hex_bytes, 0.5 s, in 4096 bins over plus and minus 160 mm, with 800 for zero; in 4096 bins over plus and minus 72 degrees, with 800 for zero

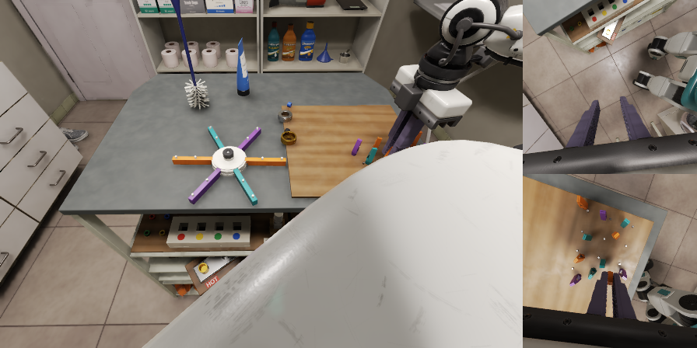R 289 365 366, 1 100 0, 18 0 -98, 10. L -328 272 17, 0 100 0, 95 0 -33, 40. Base. Head -42 50. Camera 450, 0 77 64, 100 0 0

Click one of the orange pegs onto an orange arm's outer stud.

2806187E58067FA8BEFFF800800800800800800AFC800800800800800
